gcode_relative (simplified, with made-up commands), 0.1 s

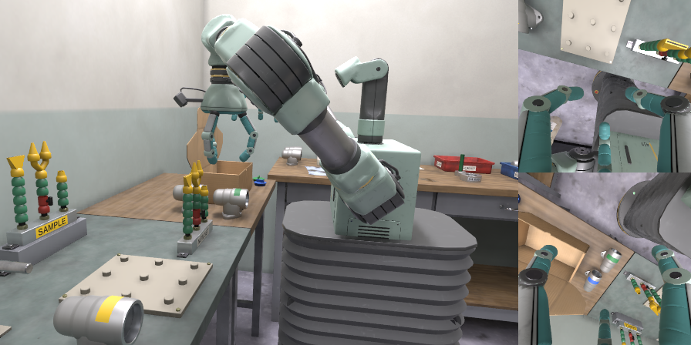R 358 -284 334, 0 0 -100, 0 100 0, 142, tips 0 -82 147, 71 41 147, -71 41 147. L 354 204 270, 0 0 -100, 70 -71 0, 68, tips 0 42 144, 37 -21 144, -36 -21 144. Base. Camera 170 951 384, 14 -97 -19, -99 -15 3

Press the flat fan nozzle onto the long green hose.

M2
